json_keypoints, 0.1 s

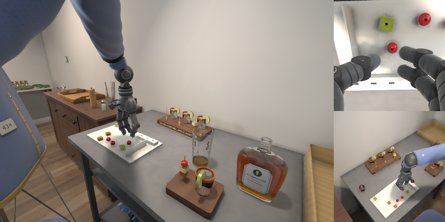R 575 -31 80, 1 1 -100, -45 89 0, 26, tips 0 -25 176, 15 23 178, -15 24 178. Base. Camera 529 -701 401, 31 90 -32, 95 -32 1
{"arm": {"points": [573.6, -32.0, 200.4, 585.7, -51.3, 80.4, 565.1, -10.6, 80.4], "thumb": [0.0, -24.6, 176.5], "index": [15.2, 23.2, 178.0], "middle": [-15.2, 23.7, 178.2]}, "base": [0.0, 0.0, 0.000]}

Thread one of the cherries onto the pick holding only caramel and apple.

{"arm": {"points": [571.2, -31.6, 199.4, 582.2, -51.0, 79.2, 561.5, -9.9, 79.5], "thumb": [0.0, -24.9, 176.6], "index": [15.2, 23.9, 178.2], "middle": [-15.2, 23.6, 178.3]}}
